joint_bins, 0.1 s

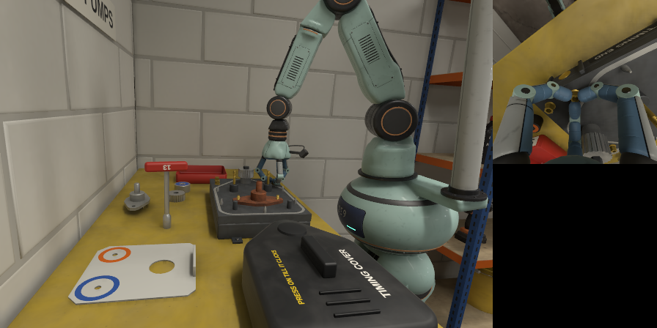R joints 20 16 138 6 19 -56, 290 -114 909, 0 0 -100, 86 50 0, 11, tips 0 -14 128, 12 7 126, -11 7 127. Torso joints 296. Base. Camera 555 743 1161, -19 -96 -21, -98 18 5

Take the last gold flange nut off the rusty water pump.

128 127 128 128 129 128 36 128 113 133 144 137 136 112 137 136 128 128 128 128
